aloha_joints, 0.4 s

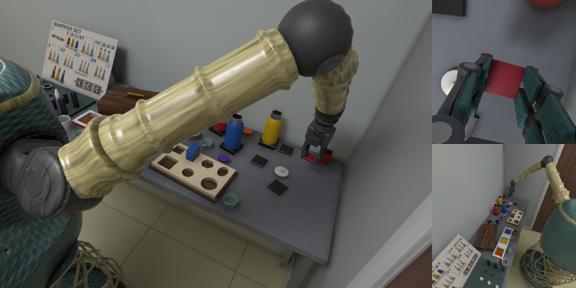R joints 143 40 -6 91 -37 -39 3, 754 -625 109, 18 -3 -98, -14 -99 0, 39. Torso joints 635. Base. Camera -137 -627 765, 71 32 -63, 48 -87 10
[2.503, 0.695, -0.110, 1.581, -0.646, -0.677, 0.049, 0.35, 0.635, 0.000, 0.000, 0.000]

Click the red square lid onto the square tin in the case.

[2.310, 0.729, 0.086, 1.253, -0.607, -0.855, -0.170, 0.25, 0.635, 0.000, 0.000, 0.000]
